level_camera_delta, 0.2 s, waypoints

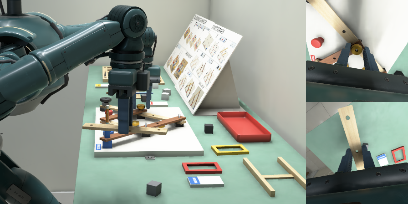R -49 303 990, -1 100 -1, 16 1 99, 24. L -28 399 1529, 0 100 0, 100 0 6, 32. Base. Camera 442, 1 25 97, 100 -2 0

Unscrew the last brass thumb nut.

R500500500500500500494 L500500500500558500500 B500500500
